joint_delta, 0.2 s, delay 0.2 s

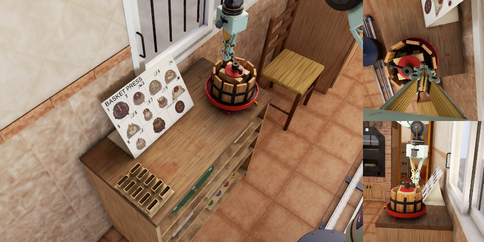R joints 13 51 69 0 62 -83, 964 -210 1091, -2 0 -100, 95 -33 -2, 0. Torso joints 216. Camera 375 819 2051, 41 -47 -78, -77 -64 -1

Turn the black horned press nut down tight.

R540450614501426389501
